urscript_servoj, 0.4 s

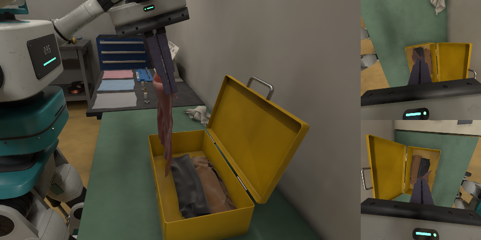R joints 128 54 -95 102 106 -99 -43, 464 -269 369, 27 1 -96, -96 -3 -27, 3. L joints 121 4 -86 79 104 -99 -12, 456 -39 369, 27 1 -96, 96 4 27, 3. Torso joints 363. Base. Camera 398 -687 511, 19 87 -46, 98 -20 3
servoj([2.2265, 0.9381, -1.6589, 1.7738, 1.8470, -1.7363, -0.7538]) # right
rq_move(250) # right
servoj([2.1160, 0.0671, -1.4990, 1.3721, 1.8218, -1.7192, -0.2017]) # left
rq_move(250) # left
set_torso([0.363])
set_base([0.000, 0.000, 0.0000])

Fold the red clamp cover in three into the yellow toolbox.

servoj([2.1907, 1.0491, -1.6877, 1.7983, 1.8012, -1.7284, -0.8488]) # right
rq_move(249) # right
servoj([2.0847, -0.0556, -1.5343, 1.2846, 1.8144, -1.6722, -0.1820]) # left
rq_move(255) # left
set_base([0.000, 0.000, -0.0004])
